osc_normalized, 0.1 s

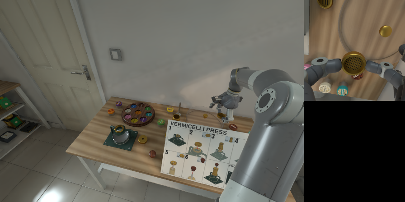R 641 -180 157, 1 0 -100, 99 11 1, 41, tips 0 -35 158, 30 95 176, 0 30 160, -30 95 176. Base. Camera 25 170 723, 77 12 -62, 15 -99 0

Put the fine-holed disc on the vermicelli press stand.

[-0.036, 0.161, 0.036, 0.003, -0.004, 0.158, 0.65, 0.000, 0.000, 0.000, 0.000, 0.000, 0.000, 0.000, 0.000, 0.000, 0.000, 0.000, 0.000, 0.000, 0.000, 0.000]
